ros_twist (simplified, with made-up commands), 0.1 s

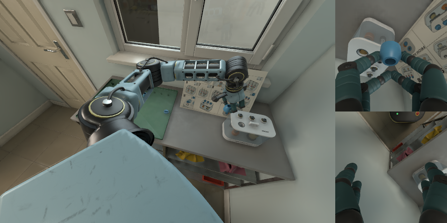R 432 -198 334, 0 0 -100, 0 100 0, 112, tips 19 -66 131, 19 66 131, -19 66 131, -19 -66 131. L 563 166 189, 37 -17 -92, 40 91 0, 27, tips 18 20 130, 19 -23 131, -19 -5 125, -19 5 126. Base. Head 54 52. Camera 98 61 604, 36 50 -79, 81 -59 0

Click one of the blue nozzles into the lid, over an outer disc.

right_twist: {linear: {x: 0.000, y: 0.000, z: 0.000}, angular: {x: 0.00, y: 0.00, z: 0.00}}
right_gripper: {position: 0.112}
right_thumb: {thumb_x: 0.000, thumb_y: 0.000, thumb_z: 0.000}
right_index: {index_x: 0.000, index_y: 0.000, index_z: 0.000}
right_middle: {middle_x: 0.000, middle_y: 0.000, middle_z: 0.000}
right_ring: {ring_x: 0.000, ring_y: 0.000, ring_z: 0.000}
left_twist: {linear: {x: 0.153, y: -0.187, z: 0.008}, angular: {x: 0.00, y: 0.00, z: 0.06}}
left_gripper: {position: 0.013}
left_thumb: {thumb_x: 0.000, thumb_y: 0.000, thumb_z: 0.000}
left_index: {index_x: 0.000, index_y: 0.000, index_z: 0.000}
left_middle: {middle_x: 0.000, middle_y: 0.000, middle_z: 0.000}
left_ring: {ring_x: 0.000, ring_y: 0.000, ring_z: 0.000}
cmd_vel: {linear: {x: 0.000, y: 0.000}, angular: {z: 0.00}}
head: {pan: 0.00, tilt: 0.00}
